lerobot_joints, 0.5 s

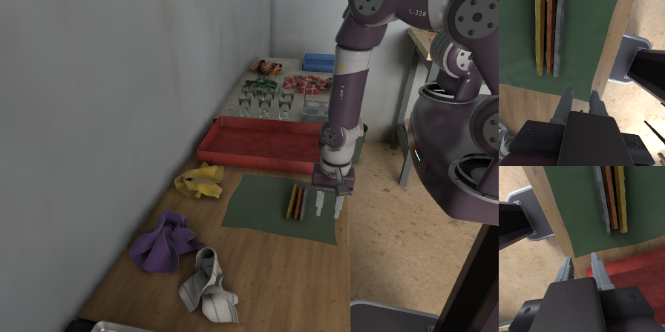R joints -12 15 64 99 -5 2 -68, 309 -139 853, 1 0 -100, 100 -9 1, 35. L joints -31 31 43 104 -1 1 -55, 310 36 845, 1 -1 -100, -100 -4 -1, 33. Torso joints 770. Base. Camera 319 734 1419, 22 -81 -55, -97 -26 -2
{"right_j1.pos": -11.6, "right_j2.pos": 14.6, "right_j3.pos": 63.6, "right_j4.pos": 98.9, "right_j5.pos": -5.2, "right_j6.pos": 2.3, "right_j7.pos": -68.0, "right_grip.pos": 37, "left_j1.pos": -31.5, "left_j2.pos": 31.4, "left_j3.pos": 43.0, "left_j4.pos": 103.8, "left_j5.pos": -1.3, "left_j6.pos": 0.8, "left_j7.pos": -55.1, "left_grip.pos": 35, "t1.pos": 770.2, "forward.pos": 0.0, "left.pos": 0.0, "turn_left.pos": 0.0}

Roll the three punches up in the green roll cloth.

{"right_j1.pos": -15.2, "right_j2.pos": 21.1, "right_j3.pos": 57.5, "right_j4.pos": 101.8, "right_j5.pos": -4.7, "right_j6.pos": -0.7, "right_j7.pos": -72.5, "right_grip.pos": 37, "left_j1.pos": -30.9, "left_j2.pos": 28.5, "left_j3.pos": 47.0, "left_j4.pos": 103.8, "left_j5.pos": -0.8, "left_j6.pos": -0.2, "left_j7.pos": -56.3, "left_grip.pos": 35, "t1.pos": 770.3, "forward.pos": 0.1, "left.pos": 0.0, "turn_left.pos": 0.0}
